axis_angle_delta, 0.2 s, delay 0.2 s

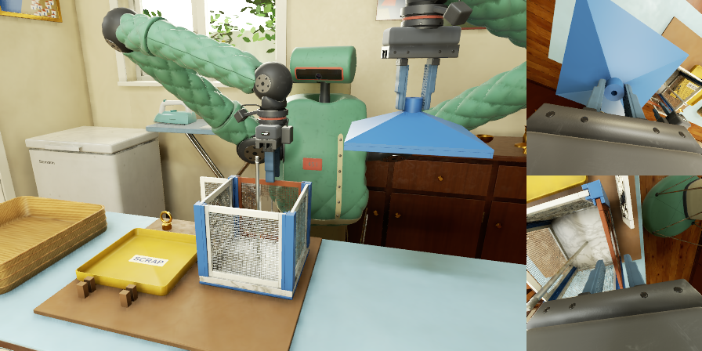R 540 -174 204, 0 0 -100, -97 25 0, 34. L 699 72 386, 0 0 -100, 0 -100 0, 31. Camera 1340 -159 455, -95 -4 -30, -4 100 -1

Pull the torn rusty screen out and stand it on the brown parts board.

right position: 0.1 -0.1 -2.3
left position: 0.0 -0.1 0.0; gripper: 0.0
